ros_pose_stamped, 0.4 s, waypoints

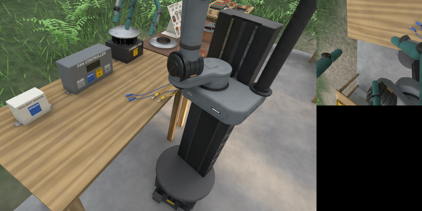R 306 -233 1239, 46 16 -87, -35 -87 -34, 128. Base. Camera 701 308 1477, -55 -51 -66, -73 68 8
pose: {position: {x: 0.3059, y: -0.2331, z: 1.2392}, orientation: {x: -0.944, y: 0.214, z: -0.214, w: 0.132}}
gripper: {position: 0.1280}
base: {forward: 0.0000, left: 0.0000, turn_left: 0.000}

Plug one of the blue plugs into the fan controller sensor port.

pose: {position: {x: 0.2889, y: -0.2415, z: 1.2276}, orientation: {x: -0.968, y: 0.175, z: -0.159, w: 0.085}}
gripper: {position: 0.0880}
base: {forward: -0.0001, left: 0.0000, turn_left: 0.000}
